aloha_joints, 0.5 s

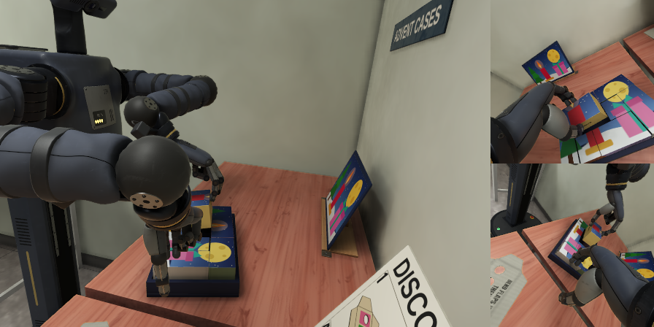R joints 78 74 -79 80 124 -91 -98, 463 -426 118, 6 1 -100, -21 98 0, 67, tips 15 5 124, 23 87 125, 6 88 125, -10 40 66, -21 39 60. L joints 92 -16 -96 89 50 -100 115, 455 -192 136, 14 -5 -99, -98 -18 -13, 46, tips 15 -15 124, 24 -76 125, 7 -76 125, -10 -43 56, -22 -42 51. Torso joints 697. Base. Camera 600 -798 418, -7 95 -31, 99 10 7
[1.608, -0.272, -1.670, 1.560, 0.879, -1.737, 2.006, 0.47, 0.015, -0.015, 0.124, 0.024, -0.076, 0.125, 0.007, -0.076, 0.125, -0.010, -0.043, 0.056, -0.022, -0.042, 0.051, 1.366, 1.294, -1.376, 1.397, 2.161, -1.582, -1.705, 0.70, 0.015, 0.005, 0.124, 0.023, 0.087, 0.125, 0.006, 0.088, 0.125, -0.010, 0.040, 0.066, -0.021, 0.039, 0.060, 0.697, 0.000, 0.000, 0.000]

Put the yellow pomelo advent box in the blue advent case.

[1.542, -0.265, -1.660, 1.571, 0.811, -1.758, 1.988, 0.32, 0.016, -0.027, 0.123, 0.023, -0.069, 0.125, 0.006, -0.070, 0.124, -0.010, -0.043, 0.056, -0.022, -0.042, 0.051, 1.365, 1.296, -1.376, 1.398, 2.162, -1.581, -1.705, 0.70, 0.015, 0.005, 0.124, 0.023, 0.087, 0.125, 0.006, 0.088, 0.125, -0.010, 0.041, 0.065, -0.021, 0.039, 0.060, 0.698, 0.000, 0.000, 0.000]
